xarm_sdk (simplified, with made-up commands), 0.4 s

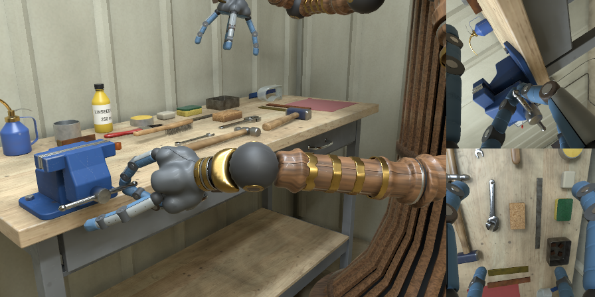R 548 -371 286, 22 4 -98, 0 -100 -4, 195, tips 0 -110 179, 109 0 179, 0 109 179, -109 0 179. L 792 419 42, 84 -46 -27, -36 -11 -93, 0, tips 0 4 177, 124 0 174, 3 -6 177, -116 0 177. Camera 626 1183 334, -3 -96 -28, -100 4 -3
right.set_servo_cartesian([547.6, -370.6, 286.2, -177.8, -12.4, -0.6])
right.set_gripper_position(850)
right.move_thumb(0.0, -109.6, 178.9)
right.move_index(109.4, 0.0, 179.0)
right.move_middle(0.0, 109.4, 179.0)
right.move_ring(-109.4, 0.0, 179.0)
left.set_servo_cartesian([792.5, 419.3, 41.9, -106.4, -15.2, -114.4])
left.set_gripper_position(0)
left.move_thumb(0.0, 4.5, 176.5)
left.move_index(124.0, 0.0, 174.2)
left.move_middle(2.7, -6.3, 177.4)
left.move_ring(-115.6, 0.0, 176.8)

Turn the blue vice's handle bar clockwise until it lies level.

right.set_servo_cartesian([547.7, -370.1, 286.4, -177.9, -12.5, -0.6])
left.set_servo_cartesian([788.6, 424.6, 42.5, -106.5, -15.3, -114.1])
left.move_thumb(0.0, 5.7, 176.7)
left.move_index(124.8, 0.0, 173.7)
left.move_middle(2.8, -7.4, 177.4)
left.move_ring(-116.1, 0.0, 176.3)
